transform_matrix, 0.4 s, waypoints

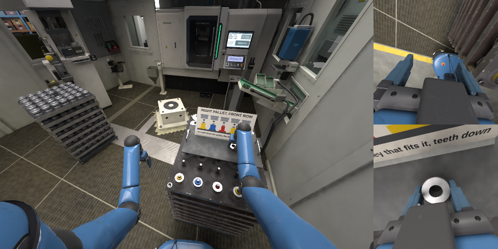R 691 -290 199, 20 -4 -98, -17 -99 0, 57. L 519 323 178, 0 0 -100, 0 -100 0, 94. Base. Camera 114 6 911, 74 5 -67, 7 -100 0
right matrix: 0.965 -0.168 0.203 0.691 -0.163 -0.986 -0.037 -0.290 0.206 0.003 -0.979 0.199; gripper: 0.057
left matrix: 1.000 0.000 0.000 0.519 0.000 -1.000 0.000 0.323 0.000 0.000 -1.000 0.178; gripper: 0.094
base: 0.000 0.000 0.000

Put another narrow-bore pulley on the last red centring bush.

right matrix: 0.924 -0.323 0.203 0.555 -0.315 -0.946 -0.069 -0.333 0.214 0.000 -0.977 0.225; gripper: 0.044
